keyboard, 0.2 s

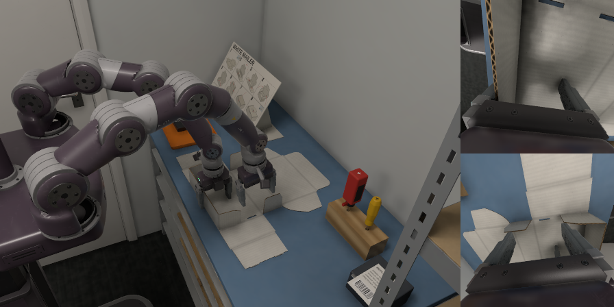R 95 846 855, 11 99 6, -89 13 -45, 94. L -39 943 927, 3 100 -2, 89 -2 46, 92. Base. Camera 956, 1 63 78, 100 -1 0

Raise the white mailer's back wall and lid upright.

R> d33 f5 w17 i3 l5 L> z2
